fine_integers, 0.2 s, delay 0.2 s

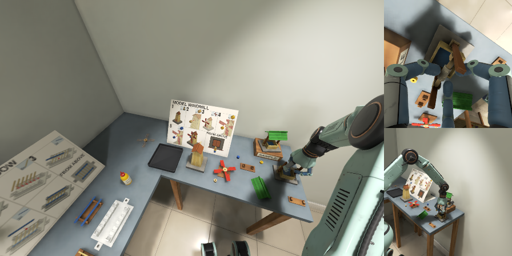R 369 -335 74, 1 1 -100, -94 34 0, 28, tips 0 -22 133, 19 11 132, -19 11 132. Base. Camera 57 206 702, 72 -3 -69, -5 -100 0
36876,-33482,7437,-18054,25623,22,2778,0,-2242,13282,1887,1092,13203,-1851,1083,13215,0,0,0

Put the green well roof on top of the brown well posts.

35737,-32005,12872,-20403,23785,-4,2852,0,-2259,13275,1935,1088,13198,-1829,1129,13182,5,-6,0
